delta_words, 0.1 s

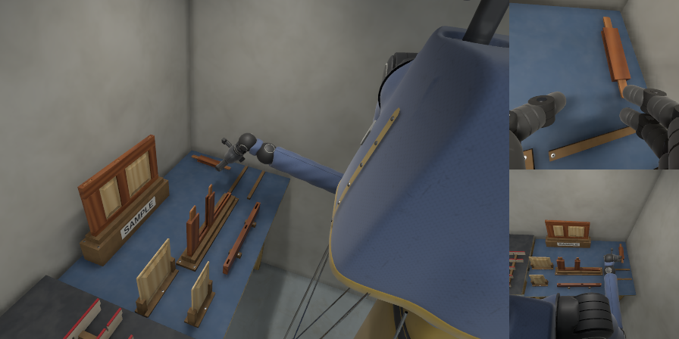R -55 842 1226, -36 78 51, 57 -25 78, 67, tips 0 -46 176, 15 44 178, -15 44 178. Base. Camera 972, 6 58 81, 99 -11 0

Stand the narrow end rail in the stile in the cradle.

R left 18 down 5 away 40 tipnear 5 cw 1 tipright 5 open 1t500500500i500500500m500500500 B500500500
